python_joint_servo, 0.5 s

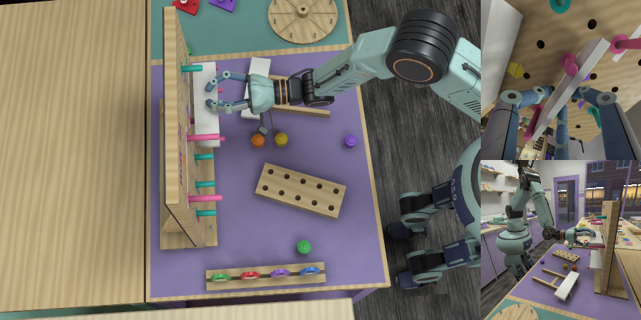R joints 28 49 103 -29 -69 13, 673 -237 252, 100 -1 -2, 2 1 100, 30, tips 0 -24 145, 18 13 145, -18 13 145. Torso joints 302. Base. Camera 573 342 1368, 3 -35 -94, -100 6 -6
arm.servo_j([0.484, 0.847, 1.792, -0.513, -1.207, 0.234])
arm.gripper.move(0.030)
arm.move_thumb(0.000, -0.024, 0.145)
arm.move_index(0.018, 0.013, 0.145)
arm.move_middle(-0.018, 0.013, 0.145)
torso.move(0.302)
base.move(0.000, 0.000, 0.000)

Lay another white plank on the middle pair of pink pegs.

arm.servo_j([0.485, 0.824, 1.795, -0.527, -1.158, 0.251])
arm.gripper.move(0.035)
arm.move_thumb(0.000, -0.023, 0.146)
arm.move_index(0.021, 0.012, 0.146)
arm.move_middle(-0.021, 0.012, 0.147)
